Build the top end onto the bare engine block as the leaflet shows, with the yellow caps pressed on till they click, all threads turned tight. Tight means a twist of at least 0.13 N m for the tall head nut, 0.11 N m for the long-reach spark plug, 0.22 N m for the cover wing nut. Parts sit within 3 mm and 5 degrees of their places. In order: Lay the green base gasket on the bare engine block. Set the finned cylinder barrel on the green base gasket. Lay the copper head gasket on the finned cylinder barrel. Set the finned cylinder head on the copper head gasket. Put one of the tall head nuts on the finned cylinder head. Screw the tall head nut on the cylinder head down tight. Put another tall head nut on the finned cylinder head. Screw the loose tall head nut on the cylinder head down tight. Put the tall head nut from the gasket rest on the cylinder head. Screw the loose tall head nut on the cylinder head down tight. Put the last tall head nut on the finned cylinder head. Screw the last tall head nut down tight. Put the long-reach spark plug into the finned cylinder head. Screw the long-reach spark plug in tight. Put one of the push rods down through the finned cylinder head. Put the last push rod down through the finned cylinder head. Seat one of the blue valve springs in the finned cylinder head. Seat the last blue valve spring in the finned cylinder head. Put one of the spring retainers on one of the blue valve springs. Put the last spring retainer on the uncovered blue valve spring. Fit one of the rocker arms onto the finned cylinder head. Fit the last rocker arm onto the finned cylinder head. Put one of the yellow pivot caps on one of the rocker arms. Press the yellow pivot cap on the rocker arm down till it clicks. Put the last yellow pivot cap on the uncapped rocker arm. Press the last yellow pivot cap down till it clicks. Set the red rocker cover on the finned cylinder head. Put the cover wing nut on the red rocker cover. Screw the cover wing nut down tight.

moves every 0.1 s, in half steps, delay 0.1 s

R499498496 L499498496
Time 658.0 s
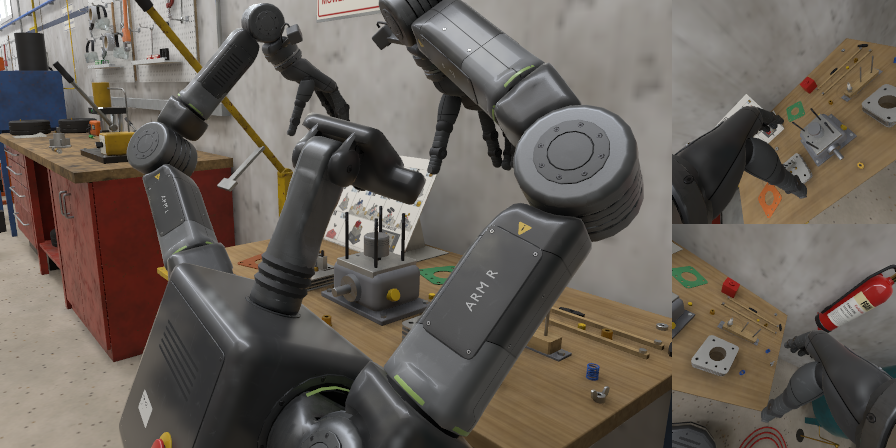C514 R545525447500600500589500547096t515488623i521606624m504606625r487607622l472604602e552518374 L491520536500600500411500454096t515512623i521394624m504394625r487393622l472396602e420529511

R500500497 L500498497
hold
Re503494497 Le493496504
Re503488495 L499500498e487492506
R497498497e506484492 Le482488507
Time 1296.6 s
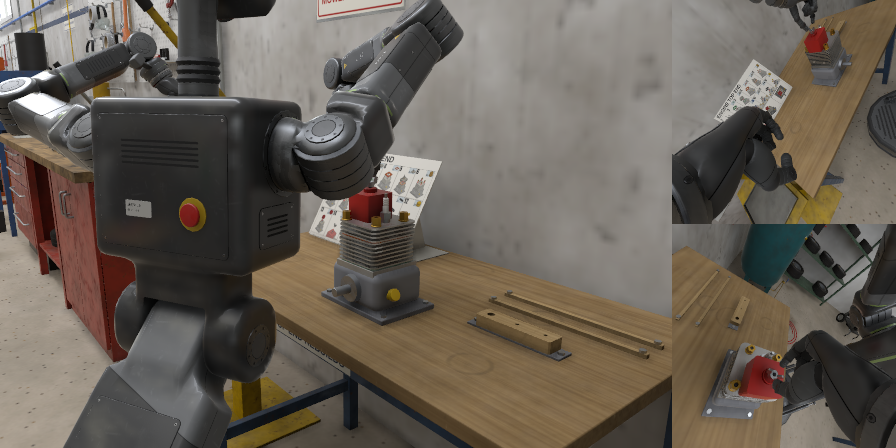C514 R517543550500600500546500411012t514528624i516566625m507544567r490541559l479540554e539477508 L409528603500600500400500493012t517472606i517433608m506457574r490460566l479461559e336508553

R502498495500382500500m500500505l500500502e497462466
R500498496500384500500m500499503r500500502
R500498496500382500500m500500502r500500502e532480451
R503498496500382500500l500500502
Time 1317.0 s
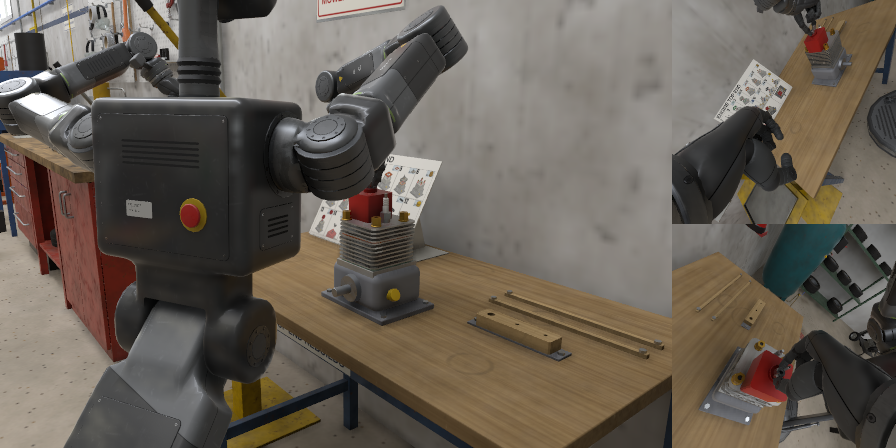C514 R517549550500600500544500410004t515534624i515562625m507544564r491541558l479541552e542482509 L409528603500600500400500493012t517472606i517433608m506457574r490460566l479461559e336508553

R500498496500622500500t501510497i501493498m500500499r499501499l500501499e526508485
R503498496501616502500t502512496i501492497r500501499
R500498496501578502500t502513496i501491497
R500498496t503515495i502490496r500501499
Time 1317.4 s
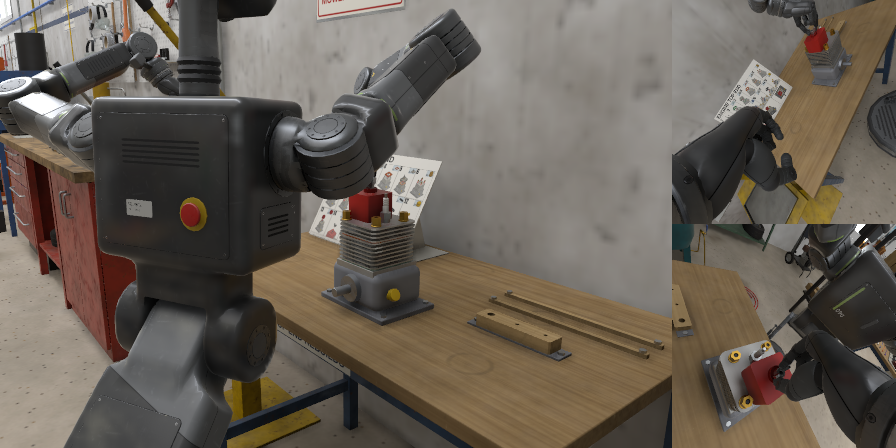C514 R517549550500600499465500406004t514534624i516561625m507544563r490542556l478542551e547483507 L409528603500600500400500493012t517472606i517433608m506457574r490460566l479461559e336508553

Ri502489496
hold
hold
R498480496502492499500t501508498i500495499
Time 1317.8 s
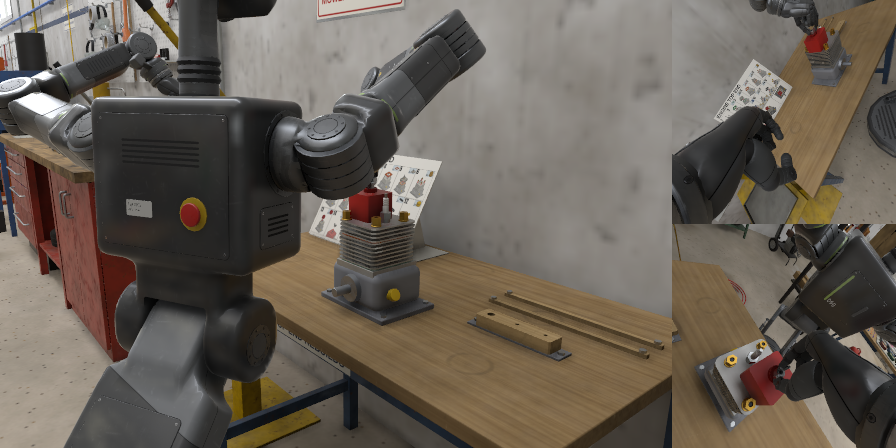C514 R517549550500600499459499409003t515534624i516561624m507544563r490543556l478542551e548484505 L409528603500600500400500493012t517472606i517433608m506457574r490460566l479461559e336508552

R496466497502478499500t499500500i500501500
R496464495500440500500t500499500
R497478495500404500500t500496500i500503500e465488519
R497492495500384500500t501492501i500505501m500500502r500498502l500499502e466486517
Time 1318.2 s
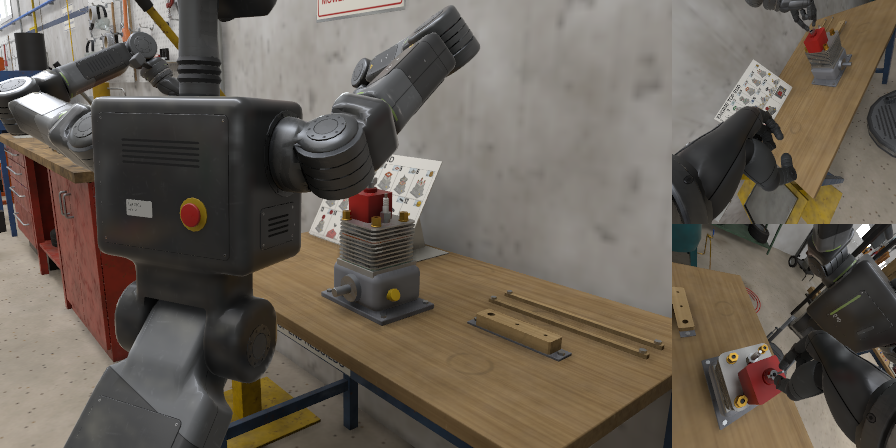C514 R517544550500600500486500401003t514535624i516561624m507544563r490543556l478542551e546482506 L409528602500600500400500493012t517472606i517433608m506457574r490460566l479461559e336508552

R500496496500380500500t500493501i499504501m500500506r500499504l500499503e473480504
R502498495500382500500i499503501r500497505l501498506e478468491
R504498494500382500500t500497500i499502500m500500506r500499506l500499504e487462477
R504498494500382500500m499501504r500500504l500500503e491454464
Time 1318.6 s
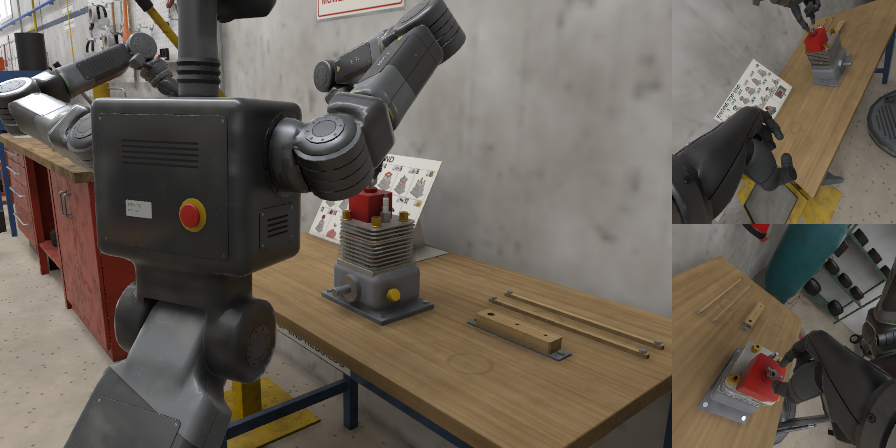C514 R517544550500600500564500423013t515527625i515566626m507544568r490540560l478540555e540478507 L409528603500600500400500493012t517472606i517433608m506457574r490460566l479461559e336508553

R502498495500382500500m500500502r500501503l500500502
R504498494500382500500m500500502r500500502e533480448
R505498496500382500500t500503500i500498500m500499503r500500503l501499502
R505498497500382500500t500504500i500496500l501499502
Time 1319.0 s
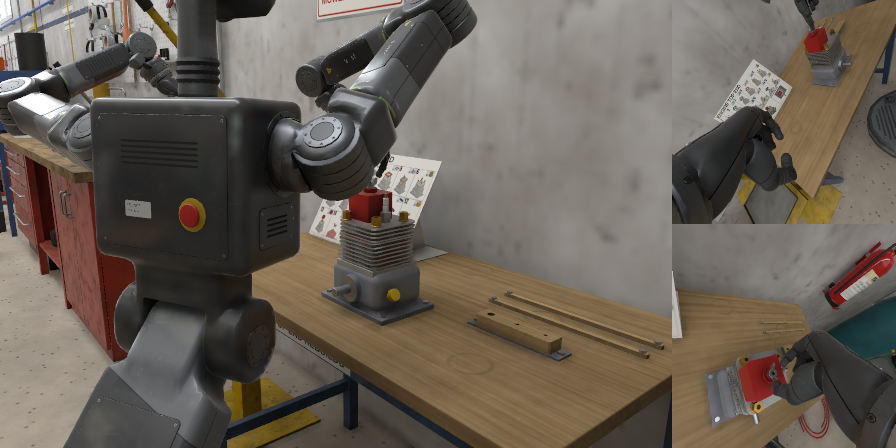C514 R517544549500600500600500507014t515527624i515567625m507544573r490540565l478540558e546471496 L409528603500600500400500493012t517472606i517433608m506457574r490460566l479461559e336508553

R504498498500382500500t500502500i500498500r500500501e576522427
R504498498500382500500t501510497i501490497m500500499r500500499l500500499
R504498498500382500500t500501500i500498500m500500501r500499500l501500500
R504500498500382500500t501507498i501493498m500500499r500500499l500500499e581564411
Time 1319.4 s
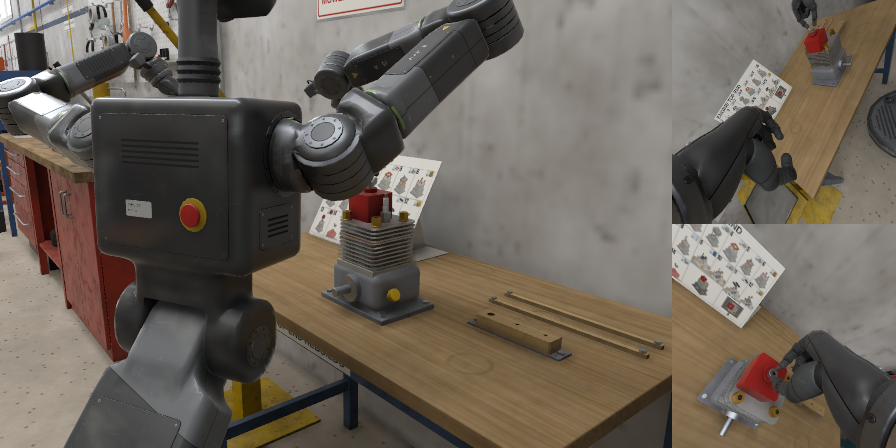C514 R517544549500600500570500571004t515533623i516560624m506543573r490540566l479539559e558476484 L409528603500600500400500493012t517472606i517433608m506457574r490460566l479461559e336508553

R504502500501388502500t501515495i502486495m500500497r500500497l500501498
R504512500503422501500t500500501i499500500m500500501r500501500l500500501
R504526500501458502500t500504499i500496499m500500499r500500499l500500499
R502522499t499490503i498509503m500500502r500500502l500500501
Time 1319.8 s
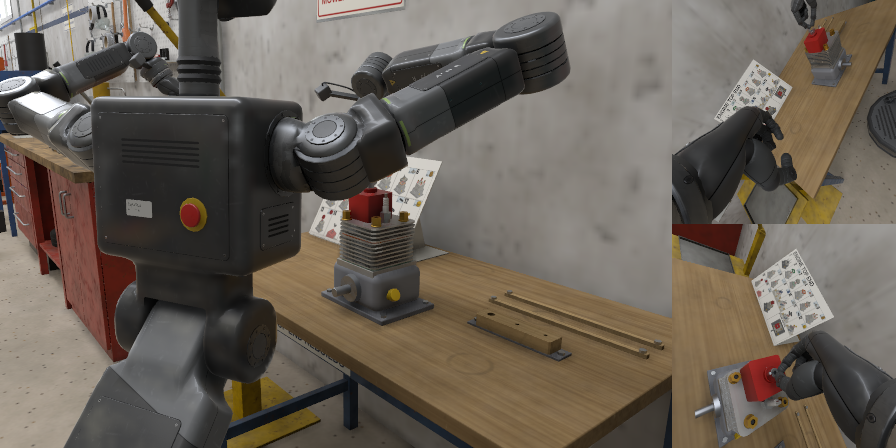C514 R518545549500600501512499599000t516539622i516555623m506543573r490541565l479539559e571488470 L409528602500600500400500493012t517472606i517433608m506457574r490460566l479461559e336508553

Ri499508503l500500501
R502504499500500500500i498512504
R502504499i498513504
Ri498514503
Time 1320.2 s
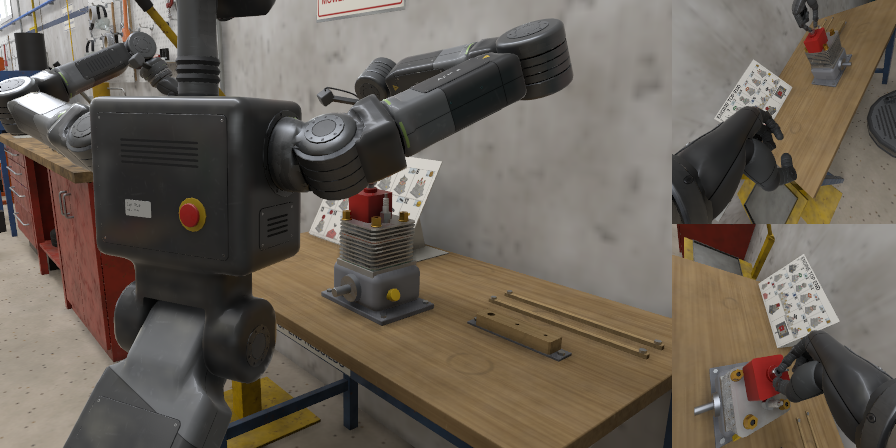C514 R518547549500600501508499600003t515531624i516555624m506543574r490540566l478539560e573491469 L409528602500600500400500493012t517472606i517433608m506457574r490460566l479461559e336508553

Ri497514503
Ri497515503
R504506503498514501500i497516503
R504506503498540501500i497517503
R504506503498560501500i497518503e469460542
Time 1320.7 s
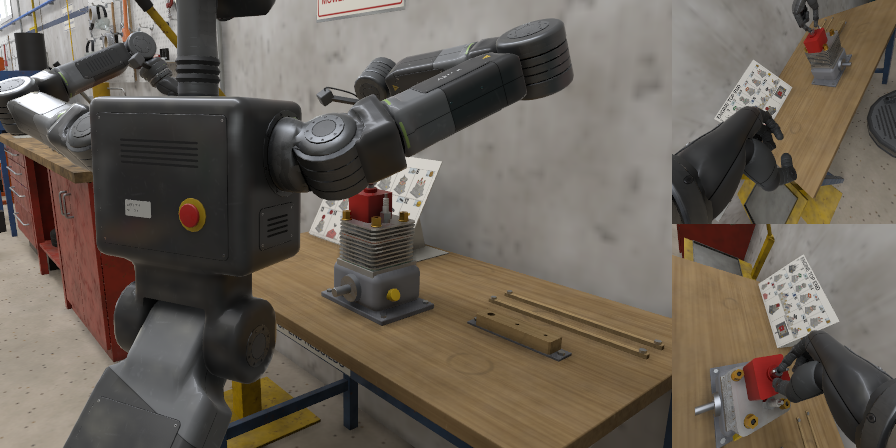C514 R517547549500600501510499599005t515531624i516557624m506543574r490540566l478539560e572490469 L409528602500600500400500493012t517472606i517433608m506457574r490460566l479461559e336508553

R505506502498570501500i497519503
R507506501497572499500
R510506502497572499500i497519502
R512508501499572498500
